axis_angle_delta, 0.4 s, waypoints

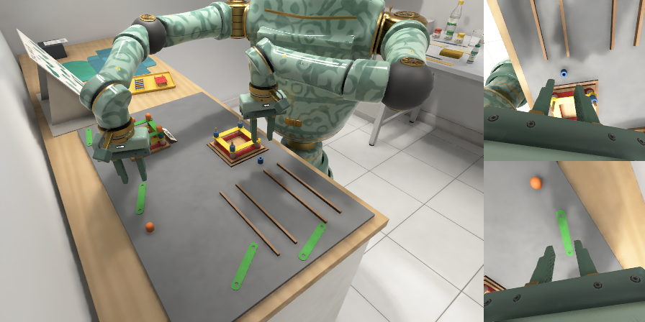R 637 -239 90, -1 -1 -100, 62 -78 0, 33. L 376 -20 107, 0 -1 -100, 64 -77 1, 33. Base. Camera 978 232 550, -69 -36 -63, -45 89 -2

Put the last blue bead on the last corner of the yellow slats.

right position: -0.2 -0.2 -6.4; rotation: 0.09 -0.74 -0.67 0.8
left position: -0.1 -0.2 -5.5; rotation: 0.78 0.58 -0.23 0.2
base: 0.0 0.0 0.0
